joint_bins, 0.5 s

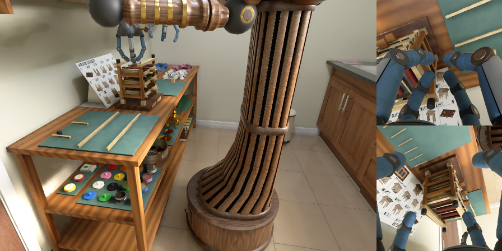R joints 88 86 -67 119 105 -99 -72, 517 -457 1178, 12 23 -97, -28 94 19, 140, tips 0 -80 179, 79 0 179, 0 79 179, -79 0 179. L joints 26 91 -80 110 94 -99 15, 585 -2 1111, 0 0 -100, -36 93 0, 29, tips 0 24 178, 25 0 179, 0 -25 179, -24 0 179. Torso joints 333. Base. Camera 165 1143 1302, 10 -89 -44, -99 -11 0

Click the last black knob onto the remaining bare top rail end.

128 128 128 128 128 128 128 183 128 128 128 128 128 128 128 128 128 128 128 128 159 115 116 115 110 135 99 38 128 128 128 128 128 128 128 128 128 128 128 128 129 128 128 128
